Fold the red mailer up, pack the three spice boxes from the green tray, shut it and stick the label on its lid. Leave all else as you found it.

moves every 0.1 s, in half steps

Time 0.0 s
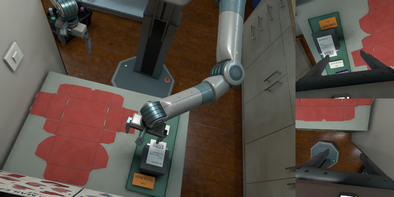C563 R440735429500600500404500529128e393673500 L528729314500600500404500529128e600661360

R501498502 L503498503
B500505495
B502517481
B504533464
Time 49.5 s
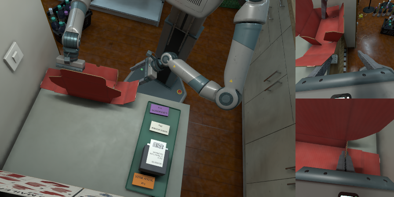C563 R435763382493585448401501515002e445703501 L513762408436576496504508600109e616694352

L475458484480474463500e366484511
R502534501 L471464482476474465500e362486523
L468470479475472467500e364488535
R502534501504502501500 L464476479473472468500
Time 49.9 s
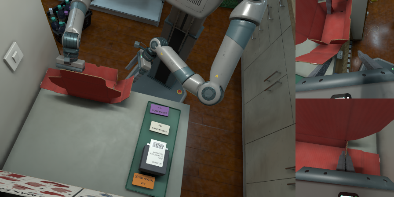C563 R435763382492586449401500515002e445703500 L508755405453586478492521598109e594692355

L462480477473472468500
L458482477472472470500
L456478476477474471500
L454474474482478474500
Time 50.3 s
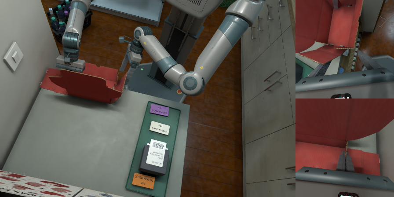C563 R435763382492586449401500515002e445704500 L502753402471587461482535592109e574691365

L459468468489484477500
L465468463494488481503
L470472456496490485500
L471478454497494488500
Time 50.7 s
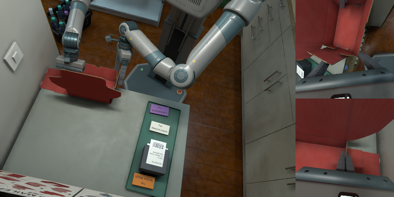C563 R435763381492586449401500515002e445704500 L495747396488588453479544587112e564687369

L461484465498502489500e464466501
L450488481501512488497
L442496495505522486500
L443504501512530484491
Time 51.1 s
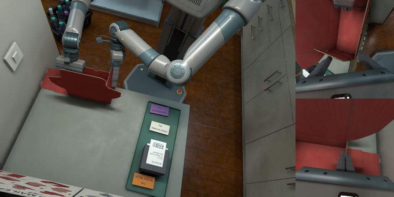C563 R435763381492586449401500516002e445704500 L488745392494588454486545588109e558681369

L450514504522532484500
L463522503531532485493
L479530502537528487500
L493540500537526490496
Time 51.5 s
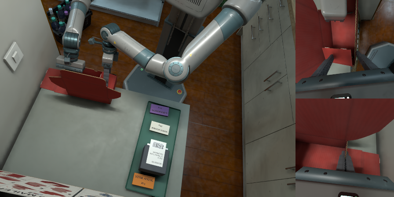C563 R435763381492586449401500516002e445704500 L482747392496594465504535594095e556678369

L500554500537518493500
L503568500535510493500
L502574501529504491500
L503572502519500487505
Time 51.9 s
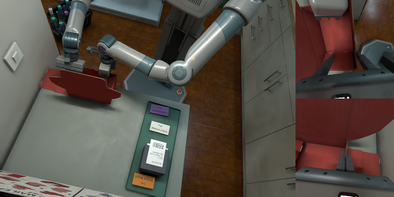C563 R435763381492586449401500516002e445704500 L481757393499599487515513598091e559681368

R500534503 L516550499511500488500
R499534502 L530524497
R496534502 L543504492e530502475
L549494491
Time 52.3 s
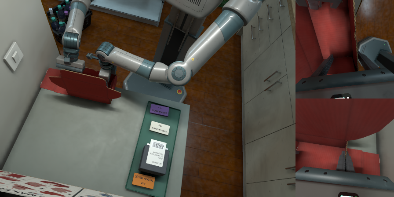C563 R435763381492586449401500515002e445704500 L484762393503600492516507598096e561684369

R494534501 L549492491
R493534503 L547492490
L533492492
L526494492
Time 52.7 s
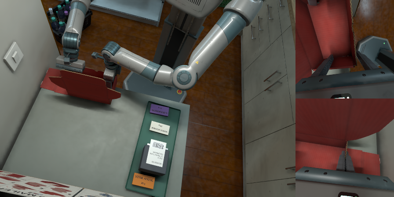C563 R435763381493586449401501515002e445703500 L489760392502600492518507598096e565683365

L523494492
R489534505
L521508491
L520522492
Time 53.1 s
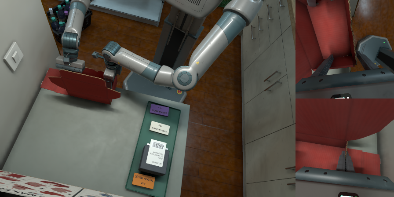C563 R435763381494586449401502515002e445703500 L489760392502600493520506598096e566683364

L519534494
L519540494
L519540494
L520534492
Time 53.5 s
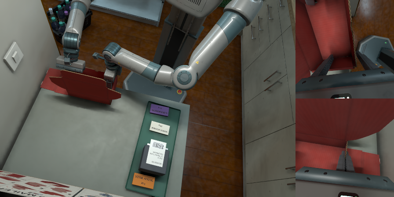C563 R435763381493586449401501515002e446704500 L489763392501600491519508598096e566684365

hold
hold
hold
hold
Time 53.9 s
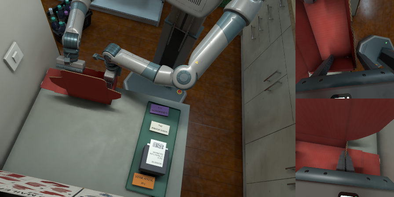C563 R435763381493586449401501515002e446704500 L489764392501600491519509598096e566685366

hold
hold
L504492491501492496500
L491472489501494496500
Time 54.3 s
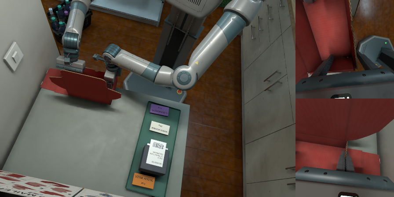C563 R435763381493586449401501515002e446704500 L489765392501600492519508598096e566685366

L486436492501494498500
L486404502502496501497
L491382516501498506500e491450469
L498382520503498507495
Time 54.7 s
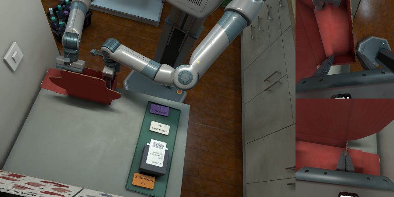C563 R435763381492586449401501515002e445703500 L488751392501600493518507598092e564680363

L512422511501498506500
L525472503
L527514497
L517532497
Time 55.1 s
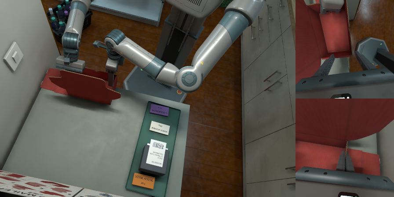C563 R435763381493586449401501515002e445704500 L490742393498600493517508598087e566677359

L506534499
L501532498
L498528499
L497528500
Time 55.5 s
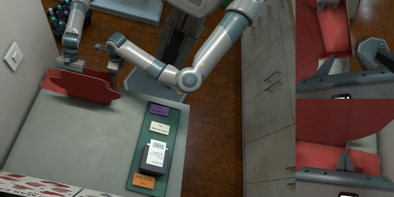C563 R435763381492586449401500515002e445704500 L491747393498600492517508598087e567679359

hold
L498526499
hold
L500524500
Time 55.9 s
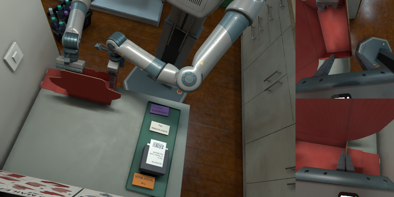C563 R435763381492585449401500515002e445704499 L491747393498599490517511598087e567679360

hold
hold
hold
hold
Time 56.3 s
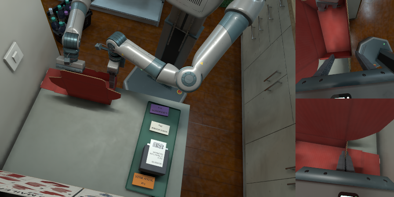C563 R435763381492585449401500515002e445704499 L491747393498599489516511598087e567679360

hold
R493524503 L503506500
R496514502504502501500 L504490498
R497506500504504501500 L508472496508502499500
R498498499 L505460496
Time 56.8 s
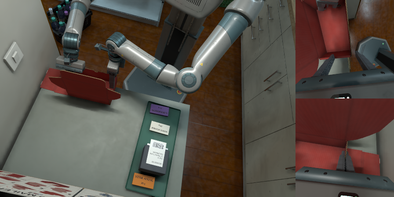C563 R435763381492586449401500516002e445704500 L491747393498600491517509598087e567678359

R501496498 L494464501
L480480508
R504496501 L469494509
L466504510
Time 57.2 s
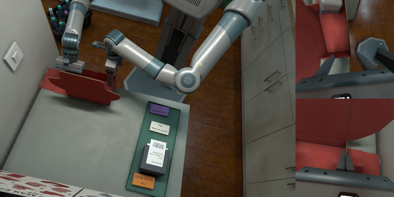C563 R434763380491586450401500517002e445704499 L488742393498600493517507598087e565676359

L474528501500500497500
L487556493499500494504
L498578486499500494500
L502584484498500496506
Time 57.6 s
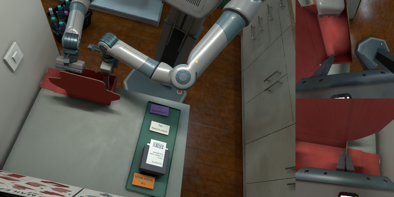C563 R434762381491586451401500517002e446704499 L485749392501600493518507598091e562678363

L501570491500500500500
L502552504503500507486
L501528516505500514500
L503514527509500519472e535520489
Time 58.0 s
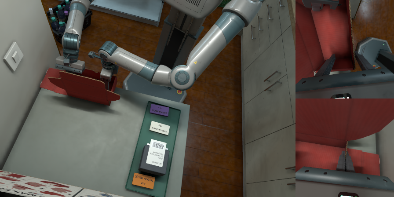C563 R434762381491586450401500517002e446704499 L485759392499600494517506598081e564683365

L501502533511500523500
L500498534512502524473
L501498536512502524500
R509498501500500500500 L504496532511502523472
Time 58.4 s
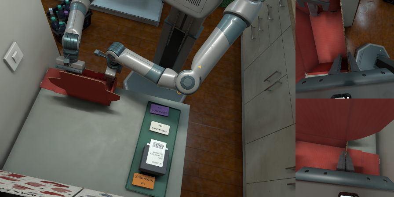C563 R434762380491586451402500517002e446704499 L484760397487599500518502598027e571687363

R532498501 L528498523507500517500
R560498499 L556498508
R580500496500502500500 L580498499502500504500
R588500495500504500500 L591498494
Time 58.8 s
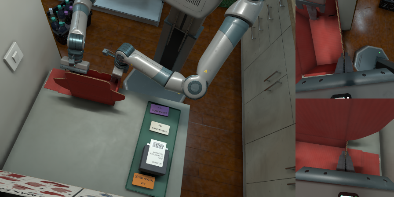C563 R441762380491587451402499517002e448706499 L491760400480598503518501598003e581690360

R590500496 L594498494502502501500
R587500496 L592500495502502501500
R586500498498502499500 L591500497
R587500496500504500500 L591500497502502501500e577498472
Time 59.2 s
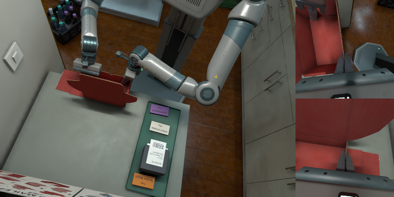C563 R456763380490587451402500519002e454711497 L506759398479598503519501598003e594692355

R587498496 L592500495e579496473
R582498495 L588500495501502498500
R560498496 L565500495501502498500
R530494502500502500538
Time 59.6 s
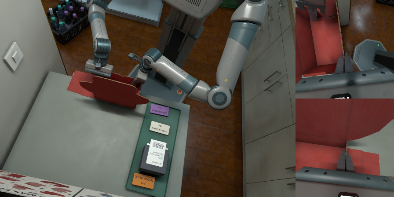C563 R470762379490587451402500520002e461716495 L519759397479598504520501598003e606691351

R510470517
R503444534
R502422548
R502414556503500502500
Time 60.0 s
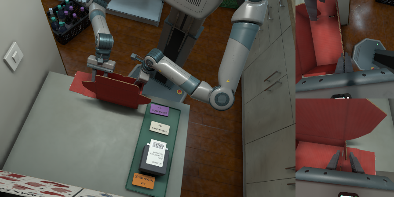C563 R471755383489586451402500521040e460715497 L521760397479598504520500598003e608691351

R494420570513500507500
R487428582525500510481
R477436592532502513500e453464483 L496500492500500503500
R477444600535502516476 L489504485498500506524
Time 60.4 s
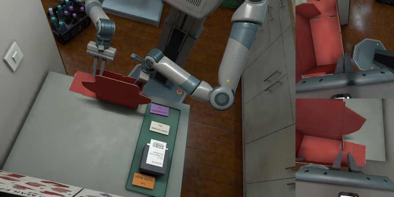C563 R469743396485590460402493521021e454711498 L521760397479598504520500598003e608691351

R485468605529502514500 L485506477499500509500
R497498609521502508500 L483506475497500510540
R504530600 L483506475499500512527
R507554582 L485504477499500512537
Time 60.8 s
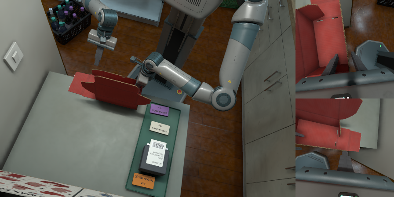C563 R467740411479594472403485520000e449707504 L518761393475597503520502598054e610691350

R506580546 L487504483
R503596517
R501576498 L498500496499500502500
R501542496
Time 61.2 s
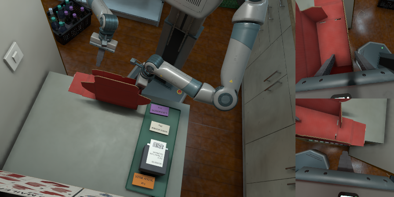C563 R467755418479594473403485520000e452708514 L516762391471596503520503598081e611691350

L503498500
hold
hold
hold
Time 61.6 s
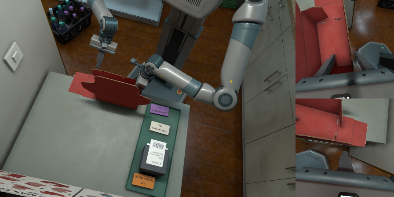C563 R467756418479594473403484520000e453708514 L516761391471596503520504598081e611691350

hold
L503498502
R504496501 L505498504
hold
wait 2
